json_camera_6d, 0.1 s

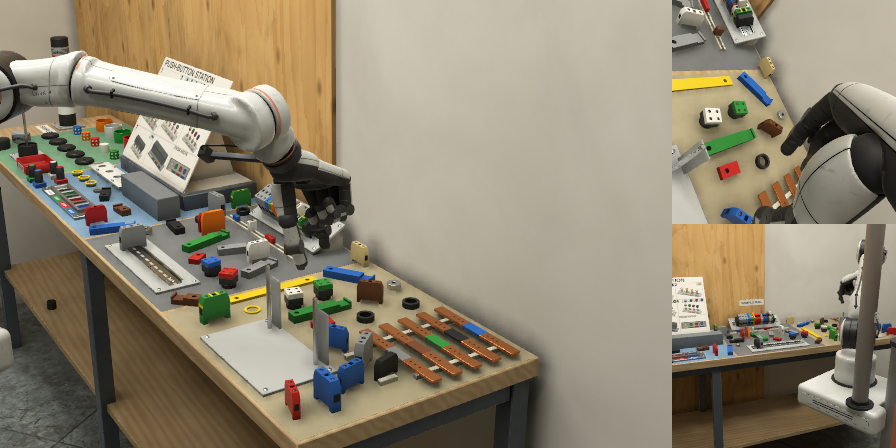R -40 40 1568, 16 94 29, 42 -33 85, 45, tips 21 21 177, 22 112 178, 9 62 105, -14 57 94, -31 56 85. Base. Camera 1532, 0 -94 -34
{"arm": {"position": [-0.040, 0.040, 1.568], "rotation": [-0.895, 0.020, 0.447, 0.416, -0.331, 0.847], "gripper": 0.045, "thumb": [0.021, 0.021, 0.177], "index": [0.022, 0.112, 0.178], "middle": [0.009, 0.062, 0.105], "ring": [-0.014, 0.057, 0.094], "little": [-0.031, 0.056, 0.085]}, "base": [0.000, 0.000, 0.000]}

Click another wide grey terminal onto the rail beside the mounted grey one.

{"arm": {"position": [-0.005, 0.056, 1.535], "rotation": [-0.908, 0.048, 0.417, 0.380, -0.331, 0.864], "gripper": 0.045, "thumb": [0.021, 0.021, 0.176], "index": [0.022, 0.112, 0.178], "middle": [0.009, 0.062, 0.105], "ring": [-0.014, 0.057, 0.094], "little": [-0.030, 0.056, 0.084]}, "base": [0.000, 0.000, 0.000]}
